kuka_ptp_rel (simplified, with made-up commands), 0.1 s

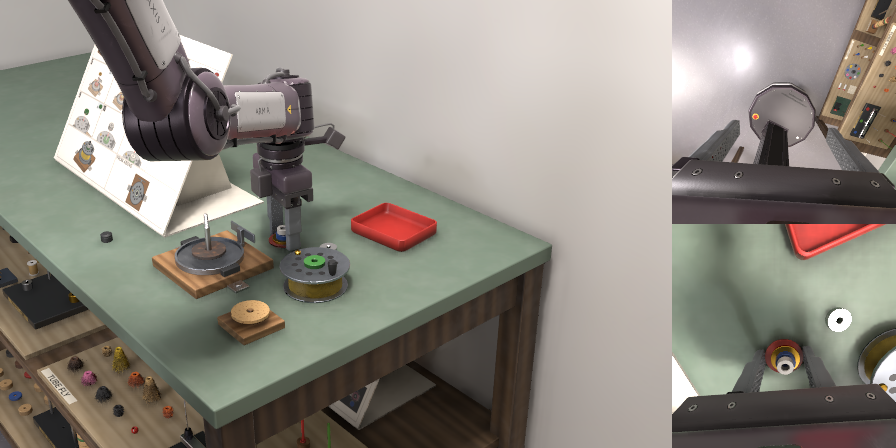R joints 8 18 41 59 -32 -75 -107, 388 -543 13, 0 0 -100, -100 -7 0, 47. L joints -27 17 -24 135 12 -103 42, 271 142 191, 0 0 -100, 42 -91 0, 110. Torso joints 931. Base. Camera -707 -124 623, 81 -37 -45, -43 -90 -2

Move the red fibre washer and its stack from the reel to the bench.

R: GRIP(61.8)
